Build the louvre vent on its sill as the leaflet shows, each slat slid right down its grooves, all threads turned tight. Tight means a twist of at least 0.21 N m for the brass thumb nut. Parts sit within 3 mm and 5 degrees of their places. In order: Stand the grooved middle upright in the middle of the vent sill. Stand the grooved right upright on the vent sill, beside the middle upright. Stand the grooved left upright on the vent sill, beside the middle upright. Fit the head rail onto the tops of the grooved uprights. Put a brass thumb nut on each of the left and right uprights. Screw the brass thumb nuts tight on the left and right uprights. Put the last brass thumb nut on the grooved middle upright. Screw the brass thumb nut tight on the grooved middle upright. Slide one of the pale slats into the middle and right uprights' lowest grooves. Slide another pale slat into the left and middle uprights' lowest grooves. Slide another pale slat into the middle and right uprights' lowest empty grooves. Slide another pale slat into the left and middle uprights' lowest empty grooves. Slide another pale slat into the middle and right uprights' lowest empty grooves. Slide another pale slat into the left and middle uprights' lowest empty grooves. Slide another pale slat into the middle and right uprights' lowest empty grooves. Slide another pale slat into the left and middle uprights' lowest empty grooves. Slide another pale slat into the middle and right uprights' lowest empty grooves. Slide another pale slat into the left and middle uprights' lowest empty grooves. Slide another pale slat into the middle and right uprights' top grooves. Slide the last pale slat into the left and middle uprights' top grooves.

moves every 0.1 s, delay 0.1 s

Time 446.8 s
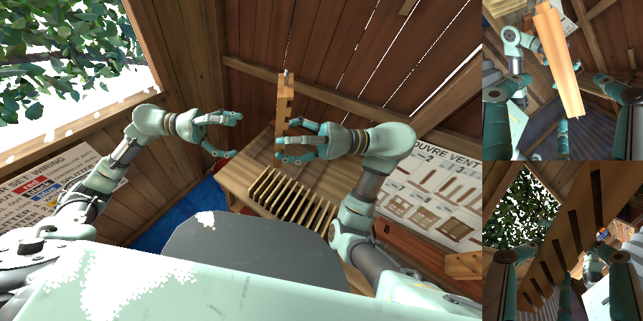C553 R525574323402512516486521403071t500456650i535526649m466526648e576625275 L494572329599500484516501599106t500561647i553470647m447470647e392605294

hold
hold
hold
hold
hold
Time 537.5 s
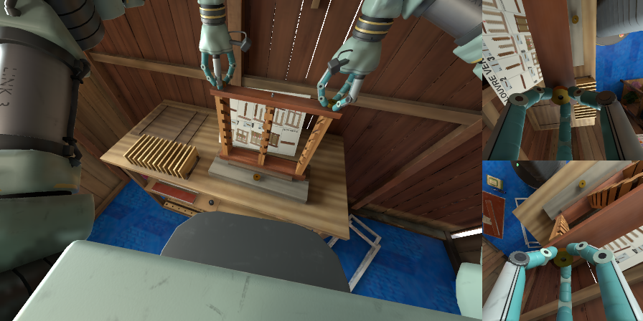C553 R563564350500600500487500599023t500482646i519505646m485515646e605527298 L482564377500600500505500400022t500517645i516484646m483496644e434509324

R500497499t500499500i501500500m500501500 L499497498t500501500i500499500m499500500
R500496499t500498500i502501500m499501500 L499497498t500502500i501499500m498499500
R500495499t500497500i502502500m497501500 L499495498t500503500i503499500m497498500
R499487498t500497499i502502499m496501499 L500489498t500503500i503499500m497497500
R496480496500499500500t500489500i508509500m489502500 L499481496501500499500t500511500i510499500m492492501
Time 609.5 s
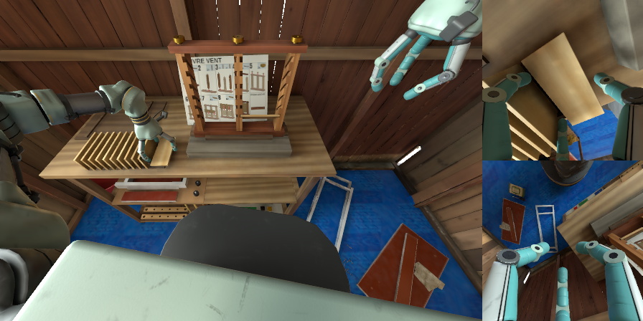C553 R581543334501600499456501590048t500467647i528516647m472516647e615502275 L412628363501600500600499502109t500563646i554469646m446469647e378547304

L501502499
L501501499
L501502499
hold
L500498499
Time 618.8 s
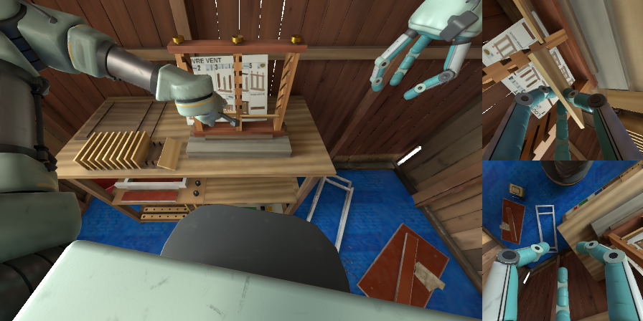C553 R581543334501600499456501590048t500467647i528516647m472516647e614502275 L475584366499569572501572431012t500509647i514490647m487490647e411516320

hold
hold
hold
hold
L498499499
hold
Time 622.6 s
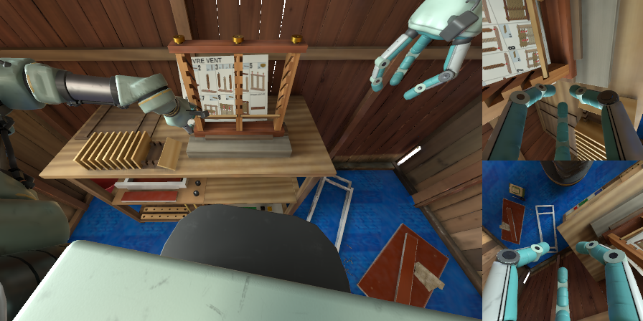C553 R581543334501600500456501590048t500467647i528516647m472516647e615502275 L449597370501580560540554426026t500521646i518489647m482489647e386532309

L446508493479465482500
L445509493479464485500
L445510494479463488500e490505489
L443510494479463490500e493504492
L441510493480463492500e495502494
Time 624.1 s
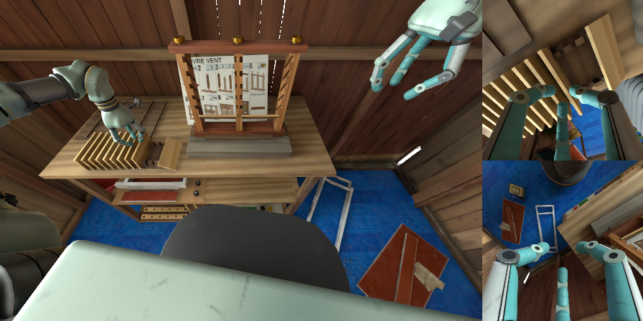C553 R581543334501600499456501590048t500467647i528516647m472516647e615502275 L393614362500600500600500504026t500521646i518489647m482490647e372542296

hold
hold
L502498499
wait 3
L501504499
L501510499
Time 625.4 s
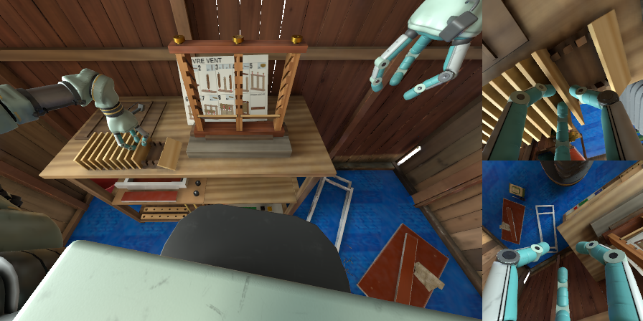C553 R581543334501600499456501590048t500467647i528516647m472516647e615502275 L393620363500600500600500504026t500521646i518489647m482490647e372544297

hold
hold
hold
Lt500496501i496502500m504502500
hold
Lt500496501i496502500m504502500
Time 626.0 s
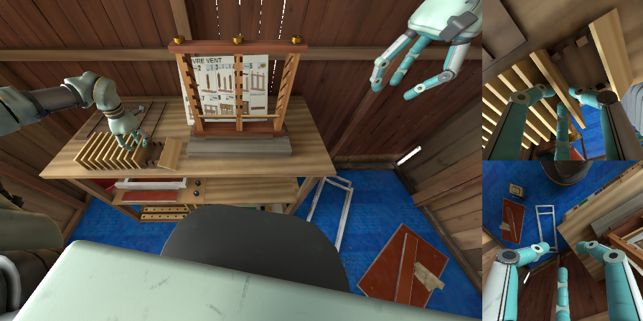C553 R581543334501600499456501590048t500467647i528516647m472516647e615502275 L394621363500600500600500504022t500519647i517490647m484490647e373544297

Lt500496501
Lt500495501
Lt500494500i499501500
Lt500493498
Lt500490496m500501499
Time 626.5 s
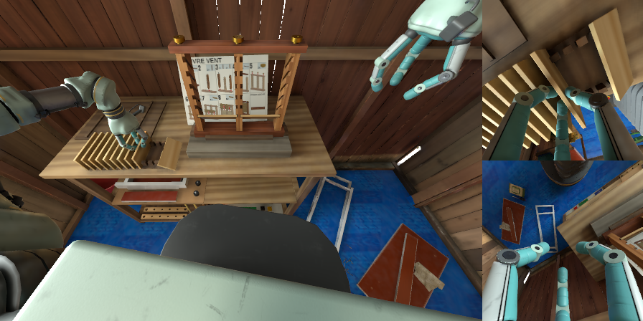C553 R581543334501600499456501590048t500467647i528516647m472516647e615502275 L393621363500600500600500504014t500513649i514491647m486491647e373544297

Lt500489495i499502499m500503499
Lt500488494i498504498m501505498
Lt500487493i498507498m501507498
Li498508498m502508498
Li497509497m503509498
L501496499
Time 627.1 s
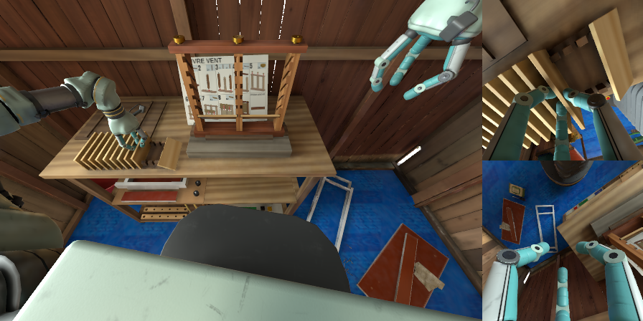C553 R581543334501600499456501590048t500467647i528516647m472516647e615502275 L393621363500600500600500504012t500509647i513490647m486490647e373544297

L501487499
L502476499
L506465498500501500500
L515459496501502500500
L531461494503507500500
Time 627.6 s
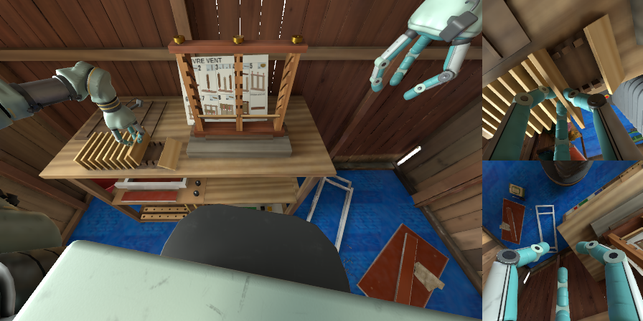C553 R581543334501600499456501590048t500467647i528516647m472516647e615502275 L394615363500600500600500504012t500509647i513490647m487491647e372542296

L546465492506511500500
L556470491508516501500
L559472490509519502500
L560473490510521503500e512485512
L560473490511523503500e514482513
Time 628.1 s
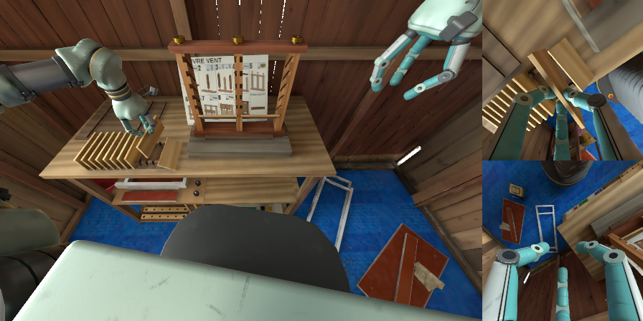C553 R581543334501600499456501590048t500467647i528516647m472516647e615502275 L416599360499599511598503482012t500509647i513490647m487491647e373536296

L560473490512524504500
L559474490513525505500
L560475492513526507500
L560476493513526508500
L561478495513526509500
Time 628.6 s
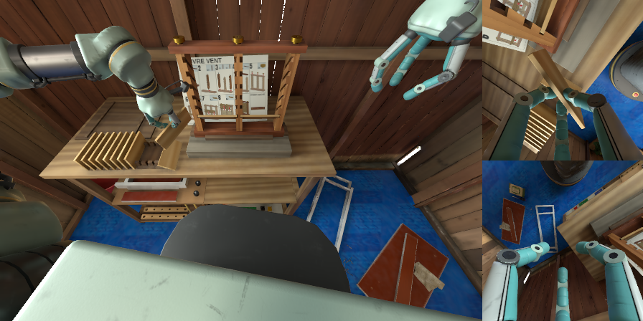C553 R581543334501600499456501590048t500467647i528516647m472516647e615502275 L442588357499595530584517449012t500509647i513490647m487491647e380528303

L562480497514526510500
L563482500514526511500
L563484501514525512500
L563486503513523513500
L563488505513522514500
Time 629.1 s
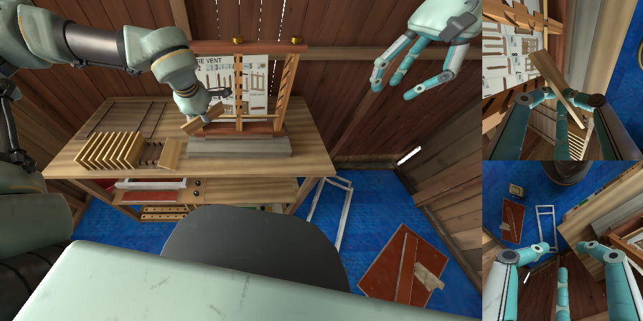C553 R581544334501600499456501590048t500467647i528516647m472516647e614502275 L470580358499587550554543427012t500509647i513490647m487491647e400517315

L563489506513521514500
L563489507512520514500
L562489507511518513500
L562490508511516513500
L560490507510513512500
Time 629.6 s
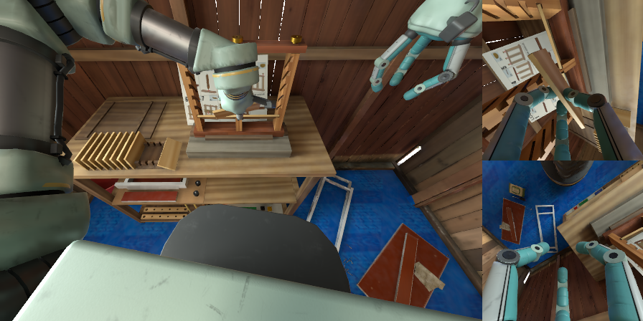C553 R581544334501600499456501590048t500467647i528516647m472516647e614502275 L498575362499576565519564426012t500509647i513490647m487491647e429507322

L555491508508511510500
L540496509505507506500
L523503510503504503500
L508504507
hold
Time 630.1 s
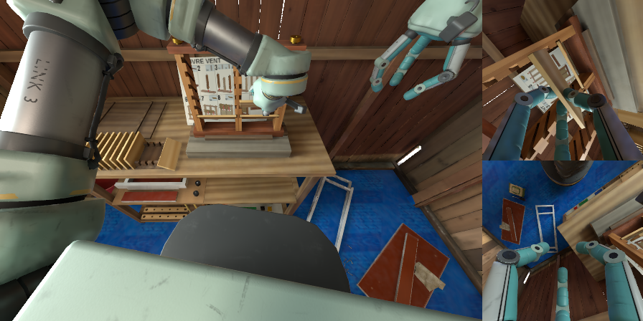C553 R581544334500600500456501590048t500467647i528516647m472516647e614502275 L517574366498569572501572431012t500509647i513490647m487491647e452505323

L499499500
hold
hold
hold
hold
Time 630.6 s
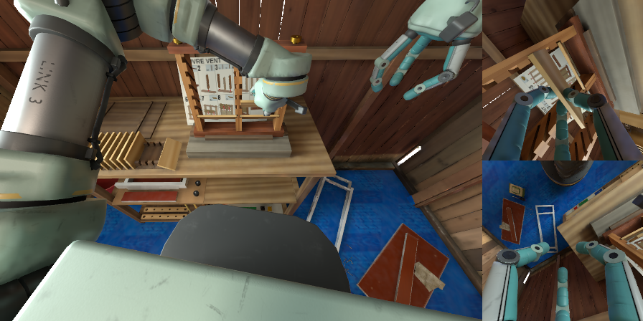C553 R581544334500600500456501590048t500467647i528516647m472516647e614502275 L518574367499569572501572431012t500509647i513490647m487491647e453506323

L497499499
L496499499
hold
hold
hold
L498501504501500500500
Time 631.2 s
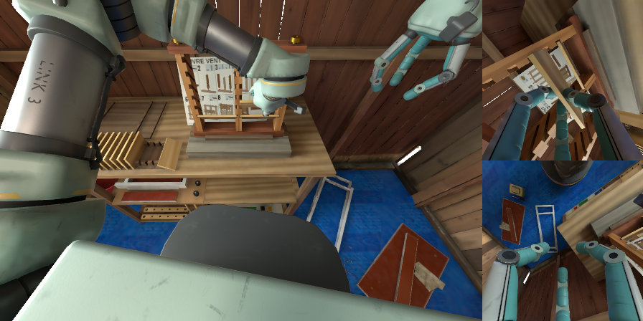C553 R581544334501600500456501590048t500467647i528516647m472516647e614502275 L517574367499569572501572431012t500509647i513490647m487491647e453506323

L498504508502501501500
L498507511
L498508511
L499509510
L499510510
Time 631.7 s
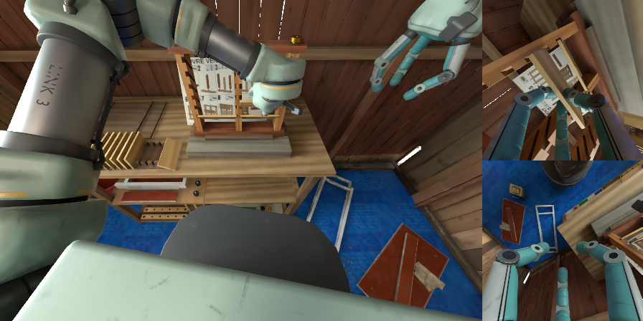C553 R581544334500600500456501590048t500467647i528516647m472516647e614502275 L517577371499568573500573432012t500509647i513490647m487491647e453508324

L499513511
L498515513
L498518516
L498519517
L499518517
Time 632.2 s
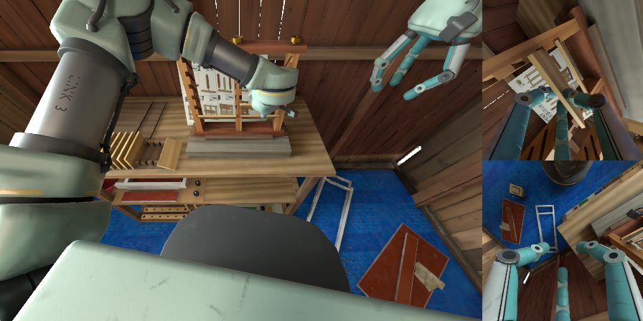C553 R581544334500600500456501590048t500467647i528516647m472516647e614502275 L517584377499568573500573432012t500509647i513490647m487491647e454513327

L498515515
L498509510
hold
L498500500
hold
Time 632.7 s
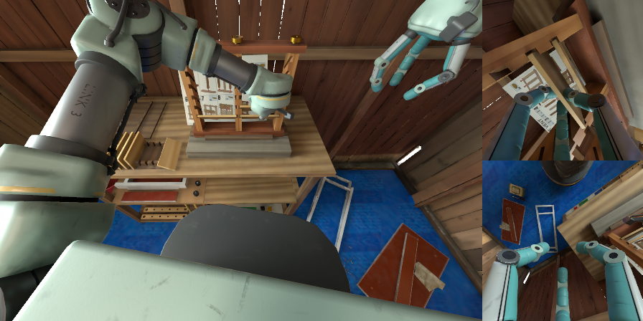C553 R581544334500600500456501590048t500467647i528516647m472516647e614502275 L517589382499568573500573432012t500509647i513490647m487491647e454519329

hold
L499499500t500491495i497505498m503505498
L499500500t500497498i499502499m501502499
Lt500501500i501500500m499500500
L498498498t500502500i502499500m498499500
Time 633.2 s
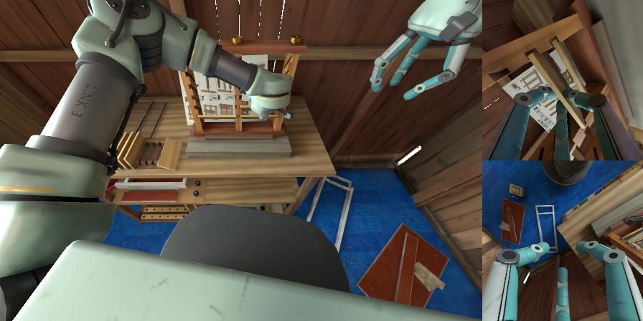C553 R581544334500600500456501590048t500467647i528516647m472516647e614502275 L517590383499568573500573432013t500510647i513490647m487490647e454519329

L499490491t500503500i503499500m496499500
L497482482t500504500i504498500m495498500
L486479475499498498500t500509500i507498500m494498500
L471482475498496496500i504499500m497499500
L453493482495493493500t500504499i500501500m500501500
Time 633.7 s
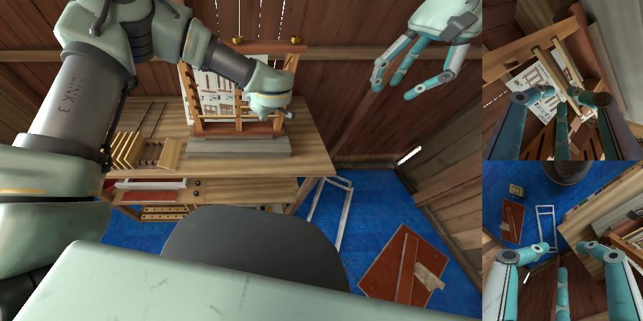C553 R581544334500600499456501590048t500467647i528516647m472516647e614502274 L516585378499568573500573432024t500516647i518488647m482488647e453515327

L443503489493490490500i498502500
L436510494491487488500
L436512494489485487500
L436511494488483486500e432522492
L437511494488481485500
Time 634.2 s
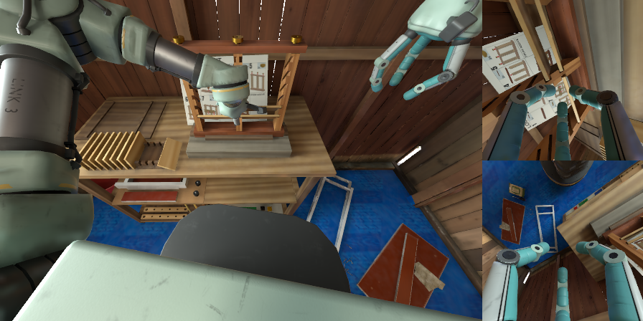C553 R581544334501600499456501590048t500467647i528516647m472516647e614502275 L489587372499577564525562426026t500520646i518489647m482489647e428515326

L436512494488479485500
L436511495487478486500
L436511495486477487500
L436511495486476487500
L436512495486475488500
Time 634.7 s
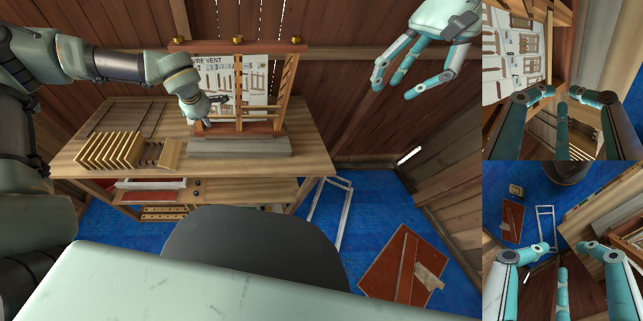C553 R581543334501600500456501590048t500467647i528516647m472516647e614502275 L461593369499588547561538430025t500520646i518489647m482489647e400525318

L436511495486474489500
L437511495486474490500
L437511495486474491500
L437512495486474493500
L437512495487475494500
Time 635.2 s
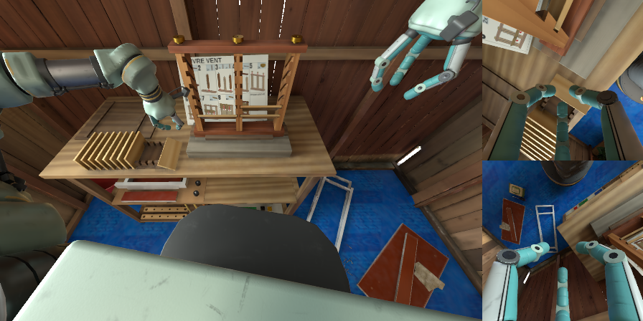C553 R581543334501600500456501590048t500467647i528516647m472516647e614502275 L433599367500596527589512455025t500520646i518489647m482489647e381533305

L437512494487476496500
L437511494488477497500
L437511494489479498500
L438511495490480499500
L440512495492483500500
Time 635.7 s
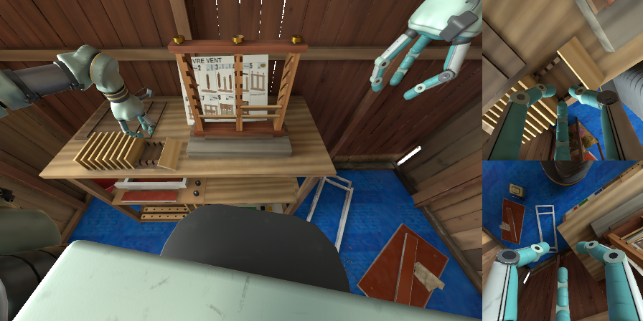C553 R581543334501600500456501590048t500467647i528516647m472516647e615502275 L404605364500600508599501488025t500520646i518489647m482489647e373538297

L447514495493486500500
L463517496496492500500
L481518497
L495513498
hold
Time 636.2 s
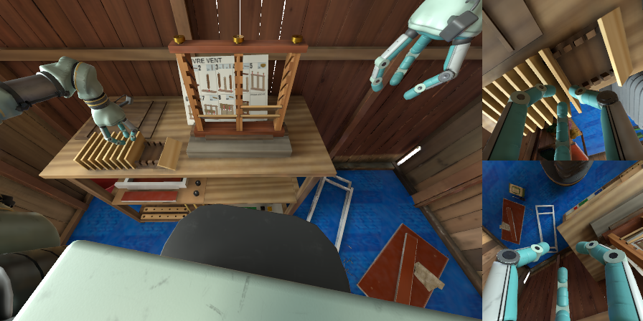C553 R581543334501600500456501590048t500467647i528516647m472516647e615502275 L386613362501600500600499504025t500520646i518489647m482489647e371542294

hold
hold
L501499499
hold
L502504499
L503508499
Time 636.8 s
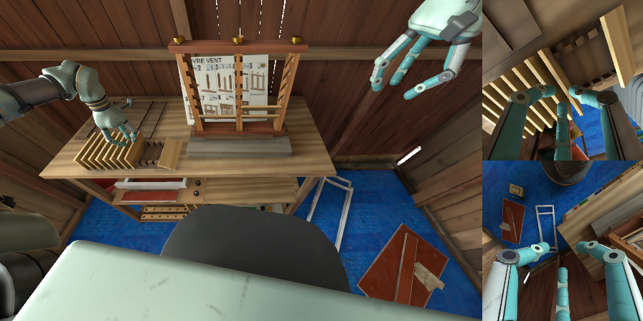C553 R581543334501600499456501590048t500467647i528516647m472516647e615502275 L386614362500600500600500504025t500520646i518489647m482489647e371542294

L503512499
L502512499
L501512498
L501509499
L501506499
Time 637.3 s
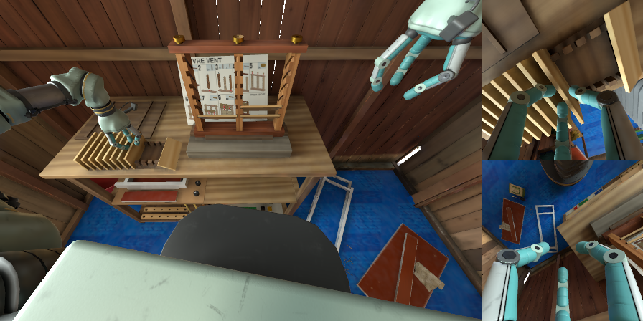C553 R581543334501600499456501590048t500467647i528516647m472516647e615502275 L387619362500600500600500504025t500520646i518489647m482489647e371544295

hold
hold
hold
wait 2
L502498498
L502497498
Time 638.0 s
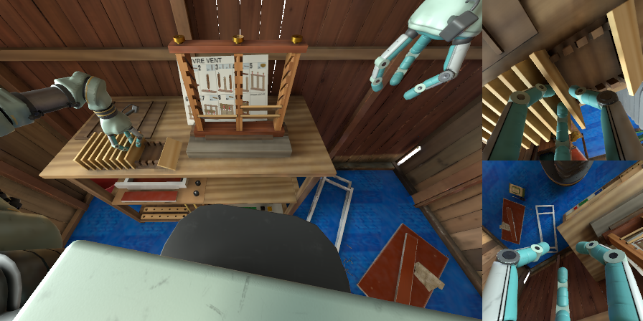C553 R581543334501600499456501590048t500467647i528516647m472516647e615502275 L387621363500600500600500504025t500520646i518489647m482489647e371545295

Le503495504
hold
hold
hold
Lt500496501i496502500m504503500
hold
